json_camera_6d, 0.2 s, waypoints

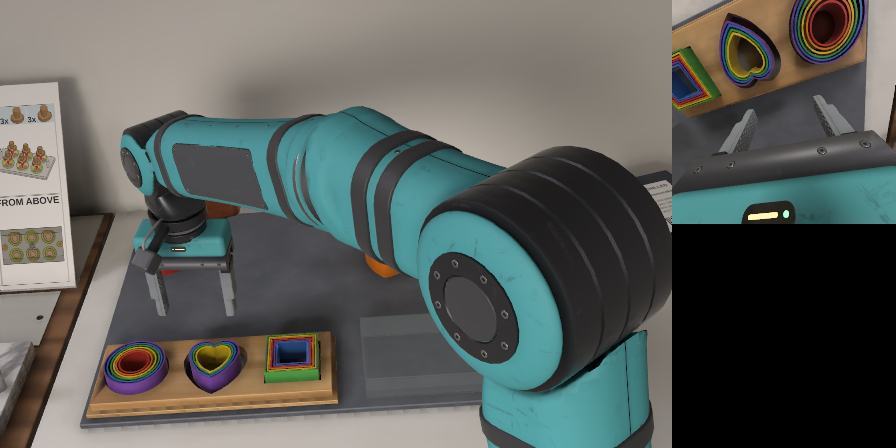R -181 104 1038, 6 82 56, -100 1 9, 79. Camera 734, -6 -82 -57
{"arm": {"position": [-0.181, 0.104, 1.038], "rotation": [-0.069, 0.566, -0.822, -0.996, 0.009, 0.089], "gripper": 0.079}}

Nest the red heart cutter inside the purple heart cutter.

{"arm": {"position": [-0.211, 0.064, 1.100], "rotation": [-0.112, 0.566, -0.817, -0.992, -0.016, 0.125], "gripper": 0.079}}
